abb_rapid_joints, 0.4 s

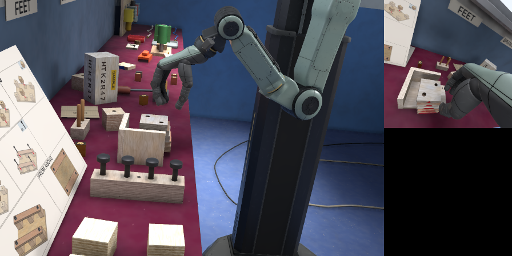R joints 72 2 132 -20 -101 37, 173 -442 141, 12 -6 -99, -44 -90 0, 37, tips 20 27 149, 27 82 150, 5 83 150, -16 83 146. Torso joints 646. Base. Camera 1261 -464 478, -93 8 -35, 4 99 11
MoveAbsJ [71.8,2.3,131.9,-20.4,-100.8,36.8], vmax, fine, tool0;
g_MoveTo 36.6;
Set_thumb [19.5,26.8,148.9];
Set_index [27.4,82.3,150.0];
Set_middle [5.3,82.7,150.1];
Set_ring [-16.3,83.2,145.8];
Set_torso [645.7];
Set_base [0.0,0.0,0.0];

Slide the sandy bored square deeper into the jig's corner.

MoveAbsJ [70.6,-2.0,134.3,-26.7,-101.5,51.3], vmax, fine, tool0;
g_MoveTo 29.0;
Set_thumb [19.5,30.8,148.9];
Set_index [26.8,79.6,149.9];
Set_middle [5.3,79.1,149.6];
Set_ring [-16.3,79.7,145.8];
